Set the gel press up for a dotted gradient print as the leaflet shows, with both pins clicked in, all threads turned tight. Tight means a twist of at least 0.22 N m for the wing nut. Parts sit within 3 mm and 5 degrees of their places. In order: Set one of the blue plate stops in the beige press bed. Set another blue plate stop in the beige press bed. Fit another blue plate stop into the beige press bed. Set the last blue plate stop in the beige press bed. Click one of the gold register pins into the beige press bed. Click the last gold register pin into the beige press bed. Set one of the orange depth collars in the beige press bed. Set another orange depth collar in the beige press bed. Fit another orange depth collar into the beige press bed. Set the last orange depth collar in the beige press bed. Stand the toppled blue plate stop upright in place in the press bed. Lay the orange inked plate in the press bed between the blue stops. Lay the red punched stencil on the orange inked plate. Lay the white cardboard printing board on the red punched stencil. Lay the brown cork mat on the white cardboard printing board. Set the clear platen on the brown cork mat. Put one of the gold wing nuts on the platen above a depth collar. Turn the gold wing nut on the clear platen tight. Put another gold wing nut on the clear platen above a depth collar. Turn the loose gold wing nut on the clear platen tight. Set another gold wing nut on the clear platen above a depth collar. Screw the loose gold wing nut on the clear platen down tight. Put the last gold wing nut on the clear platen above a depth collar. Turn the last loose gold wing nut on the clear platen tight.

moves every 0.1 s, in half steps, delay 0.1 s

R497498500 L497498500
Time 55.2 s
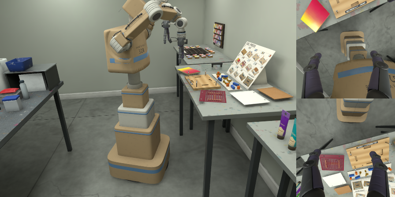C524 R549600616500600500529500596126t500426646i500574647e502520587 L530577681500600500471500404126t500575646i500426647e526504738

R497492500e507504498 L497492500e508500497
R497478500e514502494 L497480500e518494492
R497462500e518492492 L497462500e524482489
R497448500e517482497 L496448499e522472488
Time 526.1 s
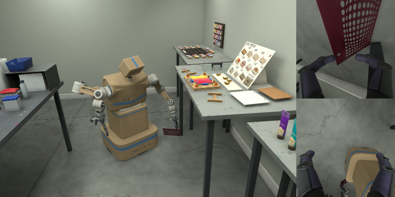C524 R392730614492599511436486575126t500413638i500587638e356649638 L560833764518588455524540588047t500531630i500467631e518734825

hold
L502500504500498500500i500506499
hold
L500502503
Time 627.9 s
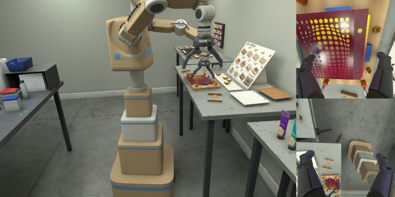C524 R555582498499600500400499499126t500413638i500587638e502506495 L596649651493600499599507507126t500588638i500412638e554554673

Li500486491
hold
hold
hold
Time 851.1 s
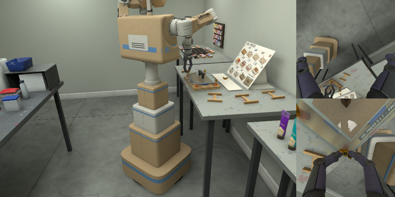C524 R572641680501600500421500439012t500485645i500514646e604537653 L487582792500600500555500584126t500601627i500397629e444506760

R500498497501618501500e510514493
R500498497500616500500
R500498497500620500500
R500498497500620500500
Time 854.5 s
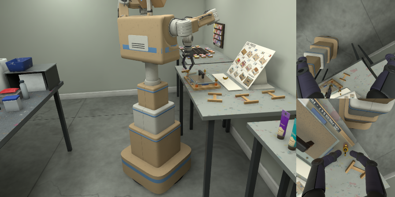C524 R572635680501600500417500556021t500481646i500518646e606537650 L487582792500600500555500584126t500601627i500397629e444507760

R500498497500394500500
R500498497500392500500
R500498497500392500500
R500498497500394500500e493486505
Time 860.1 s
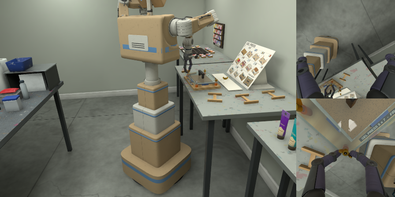C524 R572641680500600500425500434022t500480646i500519647e605540652 L487582792500600500555500584126t500601627i500397629e444506760

R500498497500610500500i500499500
R500498497500610500500
R500498497500612500500
R500498497501614499500t500501501e503506500
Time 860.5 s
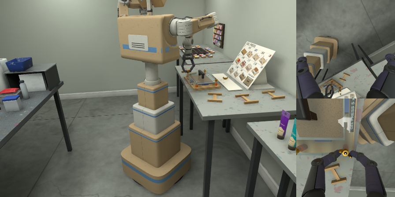C524 R572641680500600500400500506022t500480646i500519647e606543651 L487582792500600500555500584126t500601627i500397629e444506760

R498498496501612499500
R498498496500612500500e503504500
R500498497500612500500t500501500i500499499
R500498497500614500500
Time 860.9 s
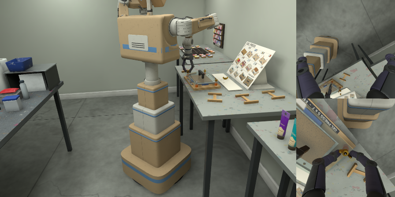C524 R572641680500600500435500576022t500481647i500519647e607545650 L487582792500600500555500584126t500601627i500397629e444506760

R499498499501610501500t500501499
R500498497501612501500
R500496497500608500500e501506499
R497480497e496474504
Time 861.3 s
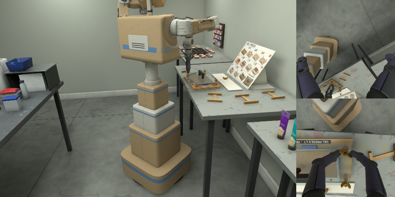C524 R572641680500600500507500600022t500481646i500519646e608549649 L487582792500600500555500584126t500601627i500397629e444506760

R497460497501508499500e497452503
R500464497501482499500i500500501
hold
hold
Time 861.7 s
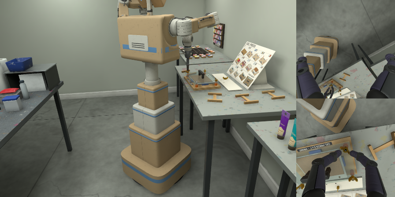C524 R572636680501600500517500598021t500481646i500519647e607542649 L487582792500600500555500584126t500601627i500397629e444506760

R500498497t500499500
R500498497499496501500
R500496497500464500500i500500499
R500496497500420500500
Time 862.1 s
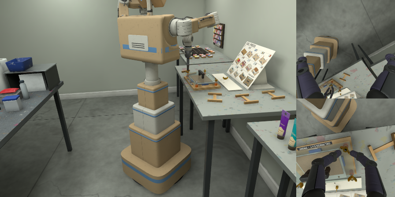C524 R572636680500600500514500599022t500481646i500519647e607542649 L487582792500600500555500584126t500601627i500397629e444506760

R498498496500392500500e497484503
R500498497500388500500
R500498497500386500500
R500498497500384500500
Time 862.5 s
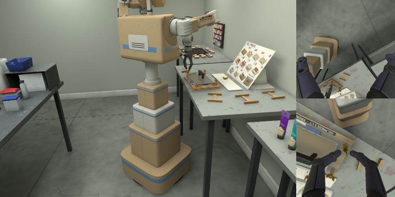C524 R572635680501600500445500583022t500480646i500519646e607539650 L487582792500600500555500584126t500601627i500397629e444506760

R500498497500384500500e494480503
R500498497500386500500
R500498497500388500500
R500496497500384500500
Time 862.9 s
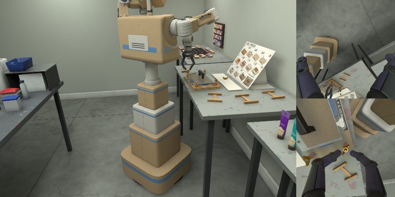C524 R572636680500600500401500516022t500480646i500519646e605536651 L487582792500600500555500584126t500601627i500397629e444506760

R498498496500386500500e493484505
R498498496500386500500
R500498497500386500500
R500498497500384500500e489482506
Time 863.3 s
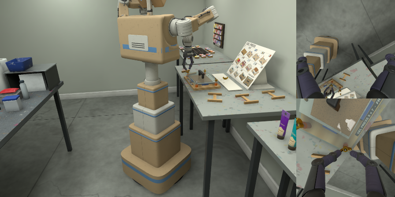C524 R572636680500600500420500440022t500480646i500519646e604533651 L487582792500600500555500584126t500601627i500397629e444506760

R501498499500384500500
R500498497500386500500
R500514497500408500500
R501534496500442500500
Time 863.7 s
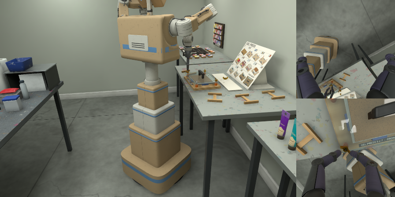C524 R572636680500600500488500401022t500480646i500519646e602530652 L487582792500600500555500584126t500601627i500397629e444506760

R501532496500502500500
R500514497501562499500
R500500497501600499500e510516495
R500498497500608500500
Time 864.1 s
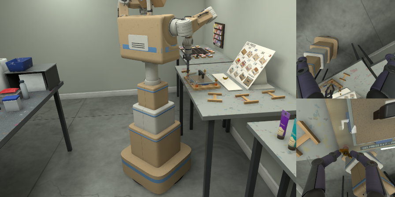C524 R572641680501600500475500403022t500480646i500519646e602535654 L487582792500600500555500584126t500601627i500397629e444506760

R500498497501612501500t500501500
R500498497500610500500e507516495
R500498497500610500500i500499501
R500498497500608500500
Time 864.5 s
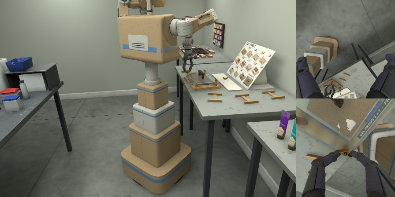C524 R572641680500600500413500450022t500480646i500519646e604538652 L487582792500600500555500584126t500601627i500397629e444506760

R500498497501608499500
R500498497501610499500i500499500e506512497
R500498497500612500500t500501500
R500498497500612500500
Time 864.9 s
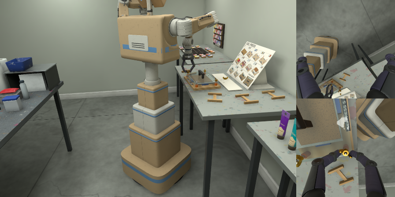C524 R572641680500600500403500524022t500480646i500519647e606541651 L487582792500600500555500584126t500601627i500397629e444506760

R500498497500610500500i500499499
R500498497500610500500
R500498497500610500500e504512498
R500498497501610499500
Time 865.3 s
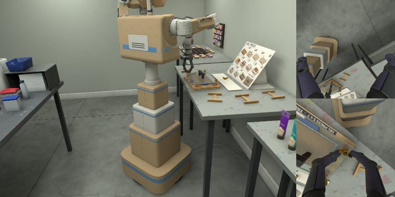C524 R572641680500600499449501586022t500481646i500519647e607545650 L487582792500600500555500584126t500601627i500397629e444506760

R500498497501608499500t500501499i500498499
R500496497501606501500
R500480497501562501500
R500462497500502500500e500462500
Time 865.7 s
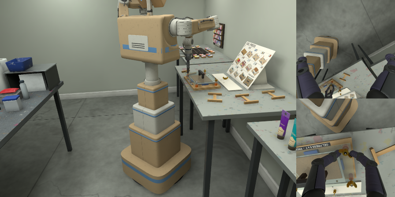C524 R572641680500600500520500598021t500481646i500519646e608548649 L487582792500600500555500584126t500601627i500397629e444506760

R498464496500446500500e493444505
R498480496500408500500i500499500e488456508
R500496497500392500500i500501501e492474506
R501498499500384500500t500500501e499492501
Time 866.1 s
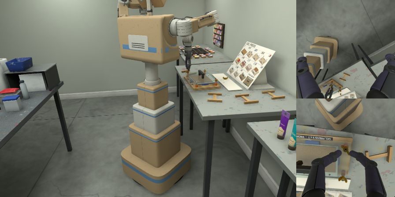C524 R572636680500600500478500597020t500481645i500518646e607540650 L487582792500600500555500584126t500601627i500397629e444506760

R500498497500384500500
R500498497500388500500
R500498497500386500500
R500498497500384500500
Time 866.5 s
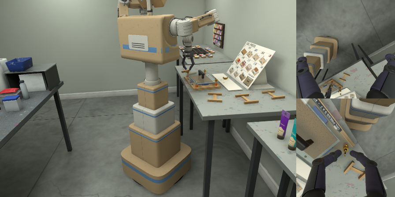C524 R572636680500600500414500551021t500481646i500519647e606538650 L487582792500600500555500584126t500601627i500397629e444506760

R498498496500388500500e493484505
R500498497500386500500
R500496497500384500500
R500498497500384500500e489482506
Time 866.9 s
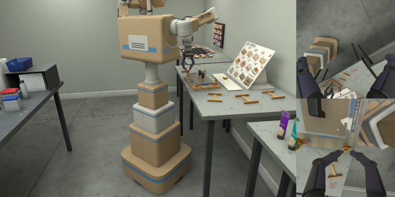C524 R572636680500600500404500473021t500481646i500519647e605535651 L487582792500600500555500584126t500601627i500397629e444506760

R500498497500386500500
R500498497500384500500
R500496497500386500500
R500498497500388500500e488482508
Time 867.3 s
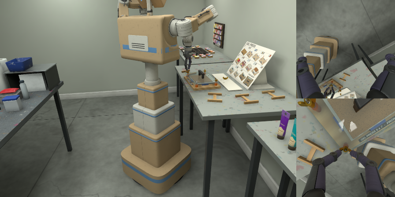C524 R572636680500600500454500411021t500481646i500519647e603532652 L487582792500600500555500584126t500601627i500397629e444506760

R500516497500410500500
R500534497500438500500
R498532496501502501500
R500514497501564501500
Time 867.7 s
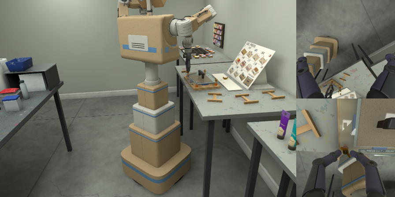C524 R572640680500600499507499400021t500481646i500519647e601532654 L487582792500600500555500584126t500601627i500397629e444506760

R500502497501602499500
R500498497500612500500
R500498497500614500500e507514495
R500498497500610500500t500500499
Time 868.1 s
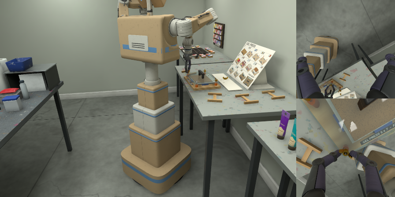C524 R572641680500600500442500419021t500481647i500519647e603537653 L487582792500600500555500584126t500601627i500397629e444506760

R500498497501612499500
R500498497501610499500i500499499
R500498497500612500500
R500496497500612500500e507514495
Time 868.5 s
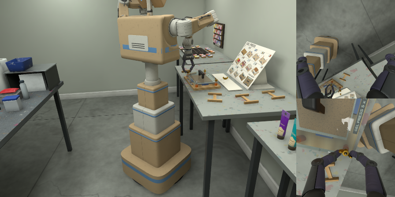C524 R572641680500600500401500484022t500481646i500519647e605540652 L487582792500600500555500584126t500601627i500397629e444506760

R500498497500612500500
R500498497500610500500
R500498497500610500500
R500498497501610499500e503504500
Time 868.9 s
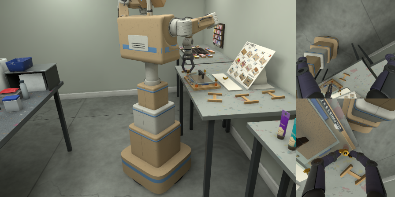C524 R572641680500600500419500558022t500480646i500519646e606544651 L487582792500600500555500584126t500601627i500397629e444506760

R500498497501612499500
R500496497500612500500t500501500
R500498497501610501500i500499500e507514493
R500496497501608501500
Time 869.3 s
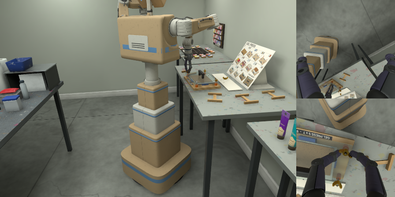C524 R572641680500600500484501599022t500480646i500519646e607546650 L487582792500600500555500584126t500601627i500397629e444506760

R500480497
R500462497500508500500
R500464497501482499500t500501500
Ri500499500
